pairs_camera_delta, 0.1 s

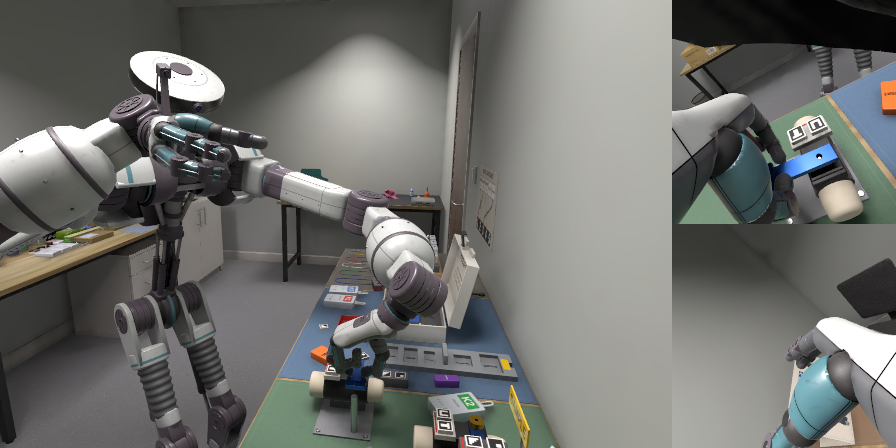R -136 -103 596, 97 21 -11, -18 34 -92, 119, tips 21 -14 152, 30 130 154, 6 130 155. L 41 320 892, 1 95 32, 99 3 -11, 7, tips 24 -37 134, 27 -73 136, 9 -56 78. Base. Camera 626, 0 -97 -22

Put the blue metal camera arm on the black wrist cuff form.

R: position x=+0 y=+0 z=+0 thumb thumb_x=+0 thumb_y=+0 thumb_z=+0 | L: position x=+0 y=+6 z=+1 rotation rx=+0.0 ry=+0.0 rz=-0.1 grip=-7 thumb thumb_x=+1 thumb_y=-8 thumb_z=-4 index index_x=+1 index_y=+7 index_z=-4 middle middle_x=+0 middle_y=+0 middle_z=+0 | base forward=+0 left=+0 turn_left=+0.0
